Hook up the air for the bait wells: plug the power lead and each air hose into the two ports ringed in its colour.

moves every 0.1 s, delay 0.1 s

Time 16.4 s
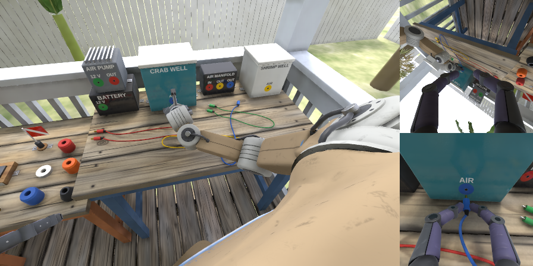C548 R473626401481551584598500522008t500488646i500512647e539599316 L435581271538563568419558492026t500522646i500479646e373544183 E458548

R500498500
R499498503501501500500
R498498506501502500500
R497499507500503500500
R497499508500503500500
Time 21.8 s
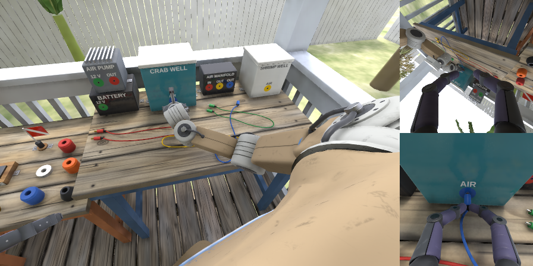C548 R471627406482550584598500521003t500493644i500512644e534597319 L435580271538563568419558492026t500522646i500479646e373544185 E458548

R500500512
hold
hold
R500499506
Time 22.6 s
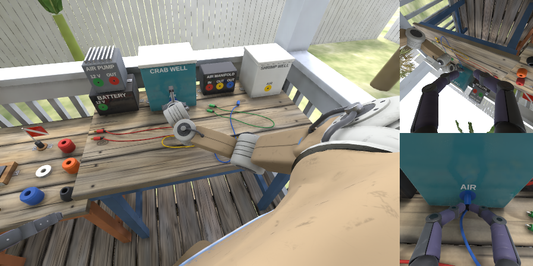C548 R471625405482550585598500521009t500488645i500513645e535597318 L435581271538563568419558492026t500522646i500479646e373544184 E458548

R505492487500502500500i500509501
R509487480500504500500t500497500i500504501
R515486476500506500500i500501500
R527489485500507500500
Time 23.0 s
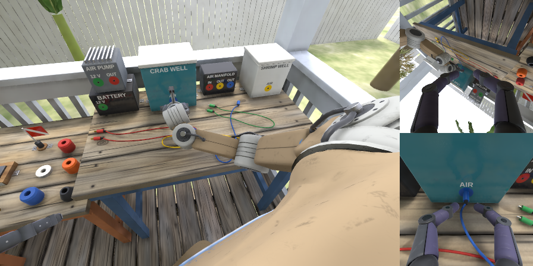C548 R474622399485550585599500517028t500478646i500522647e537597318 L435580271538563568419558492026t500522646i500479646e373544183 E458548

R538494497499507500500i500499500
R546497505499508500500e525499506
R550499508499508500500e529498506
R551499510500508500500e530499503
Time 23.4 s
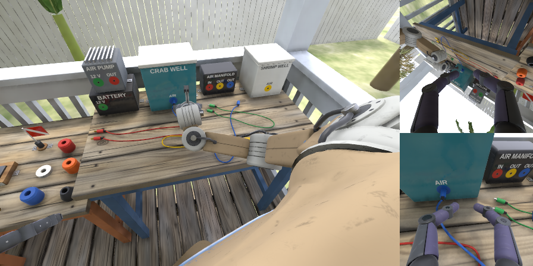C548 R491620398494551586600501506027t500477646i500522647e545598319 L435581271538563568419558492026t500522646i500479646e373544183 E458548

R550499510500507500500e530499500
R550499509500507500500e531498499
R550499509500507499500
R550499510499507499500
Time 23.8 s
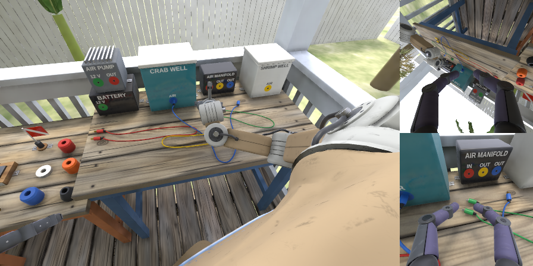C548 R513620402503551586600501496027t500477646i500522647e560597320 L435581271538563568419558492026t500522646i500479646e373544183 E458548

R550499510499507500500
R550499510500508500500
R549501510500508500500e522500488
R539508510500507500500e513502490
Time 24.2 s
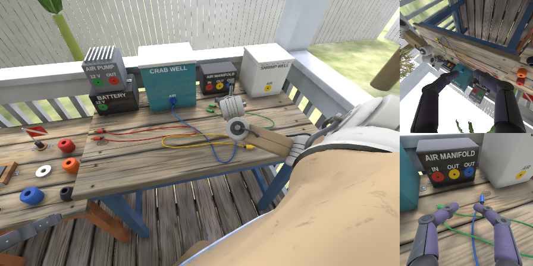C548 R534621407513552584599500485027t500477646i500522647e572597315 L435580271538563568419558492026t500522646i500479646e373544183 E458548

R529514510500506500500e502504492
R516516508500505500500
R506514506500503500500
R501508503500502500500
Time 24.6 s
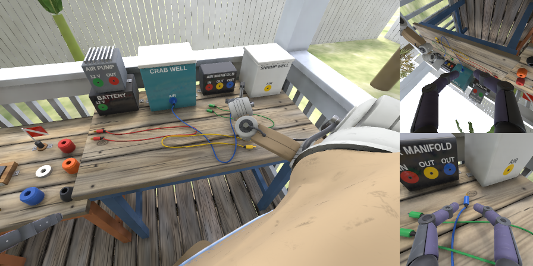C548 R545627411519553583597501477027t500477646i500522647e575598312 L435581271538563568419558492026t500522646i500479646e373544183 E458548

hold
hold
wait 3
R499498498
hold
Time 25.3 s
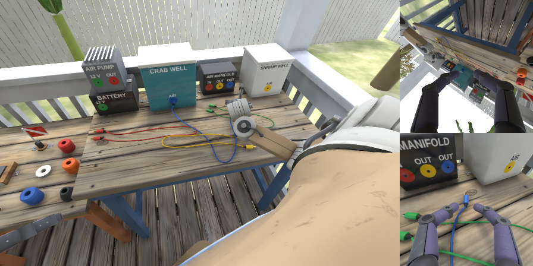C548 R545629411520553583597500476027t500477646i500522647e573599312 L435581271538563568419558492026t500522646i500479646e373544183 E458548

hold
hold
R502503507
R504509515500501500500
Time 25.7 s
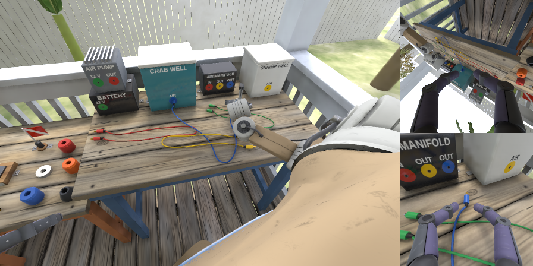C548 R545629412520553583597500476027t500477646i500522647e573599312 L435581271538563568419558492026t500522646i500479646e373544183 E458548

R505513517
R505513515500501500500t500505500i500495500
R503511510
R502508504t500505500i500495500
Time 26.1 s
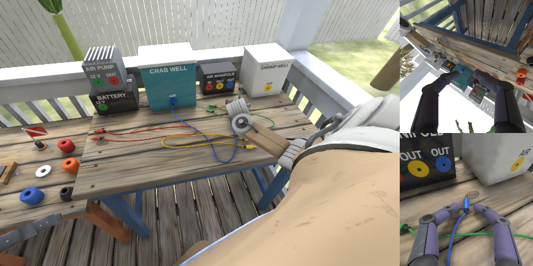C548 R547635419522553582597500474023t500480646i500520647e568599313 L435581271538563568419558492026t500522646i500479646e373544183 E458548

R501503500t500505500i500495500
R500500499t500505500i500495500
Rt500505500i500495500
Rt500506500i500497500
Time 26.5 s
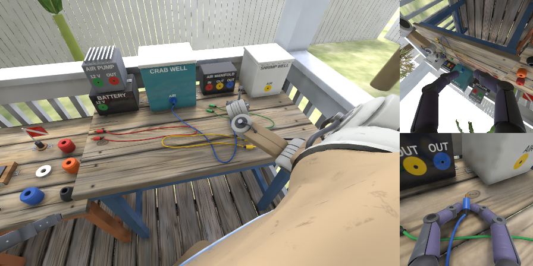C548 R547636420522553582597500474012t500485646i500514647e566600314 L435581271538563568419558492026t500522646i500479646e373544183 E458548

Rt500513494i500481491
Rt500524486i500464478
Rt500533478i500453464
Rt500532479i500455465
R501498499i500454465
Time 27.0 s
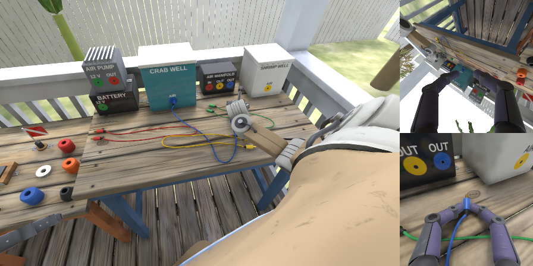C548 R547636420522553582597500474007t500488645i500512646e566599314 L435581271538563568419558492026t500522646i500479646e373544183 E458548

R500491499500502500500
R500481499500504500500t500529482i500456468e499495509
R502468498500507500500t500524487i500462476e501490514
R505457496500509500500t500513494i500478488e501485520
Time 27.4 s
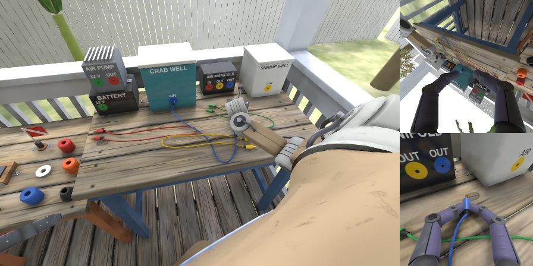C548 R547633420524553582596500472000t500495642i500504643e566599315 L435580271538563568419558492026t500522646i500479646e373544183 E458548

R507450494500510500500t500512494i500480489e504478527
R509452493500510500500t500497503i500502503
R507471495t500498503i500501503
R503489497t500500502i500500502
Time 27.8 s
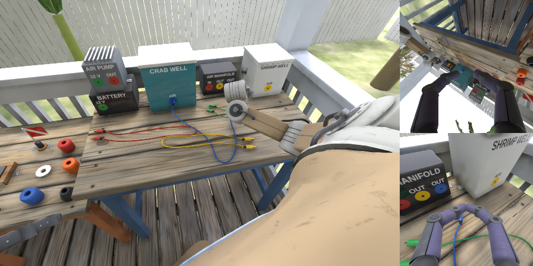C548 R550614418534553578591501459000t500493644i500505644e569590325 L435581271538563568419558492026t500522646i500479646e373544183 E458548

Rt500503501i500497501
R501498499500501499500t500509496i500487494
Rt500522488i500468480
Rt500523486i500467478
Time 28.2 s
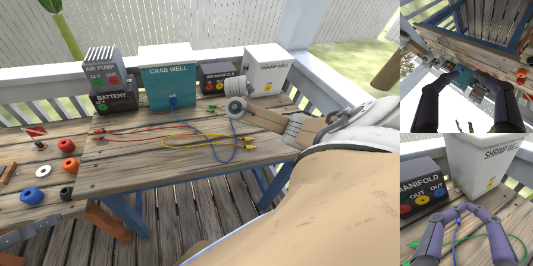C548 R551612417536553577590500457000t500493646i500506647e570588327 L435580271538563568419558492026t500522646i500479646e373544183 E458548

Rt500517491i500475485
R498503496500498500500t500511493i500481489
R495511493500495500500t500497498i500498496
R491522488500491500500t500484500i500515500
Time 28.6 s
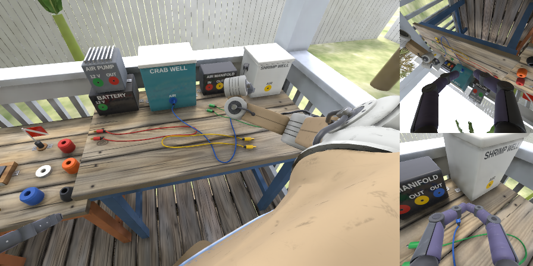C548 R550613417536553577591500458000t500494645i500505646e570588327 L435581271538563568419558492026t500522646i500479646e373544183 E458548

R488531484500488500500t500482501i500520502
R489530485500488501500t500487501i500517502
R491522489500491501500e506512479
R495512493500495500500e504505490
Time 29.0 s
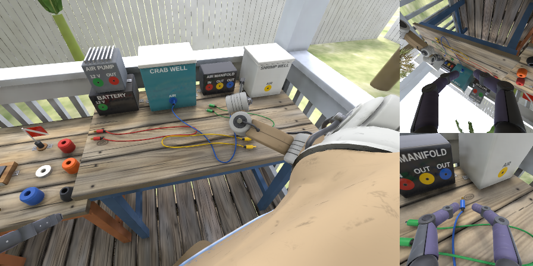C548 R545625412524553581596500472027t500477646i500520647e572597315 L435580271538563568419558492026t500522646i500479646e373544183 E458548

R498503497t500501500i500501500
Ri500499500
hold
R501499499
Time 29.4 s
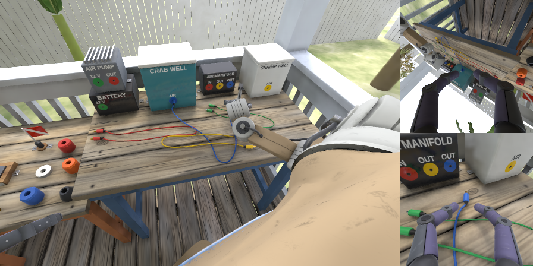C548 R544628410520553582597500477029t500477645i500523647e573598312 L435580271538563568419558492026t500522646i500479646e373544183 E458548

R502502505t500501501i500499500
R504506514501500500500
R505511519
R505514520t500503500i500498500
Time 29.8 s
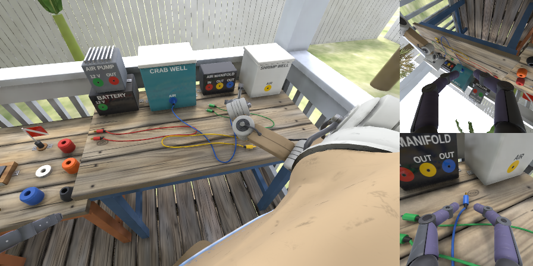C548 R545631415520553582597500476027t500478646i500522646e571599312 L435580271538563568419558492026t500522646i500479646e373544183 E458548

R504513513t500506500i500495500
R502509506
R501504502t500506500i500495500
Rt500506500i500495500
